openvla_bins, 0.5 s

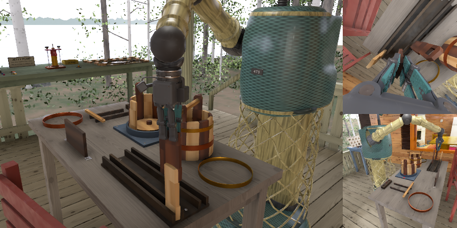R -3 49 738, 2 94 34, 44 -31 84, 11. Base. Camera 1271, 1 -95 -32

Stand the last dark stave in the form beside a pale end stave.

92 120 149 128 59 104 0 128 128 128
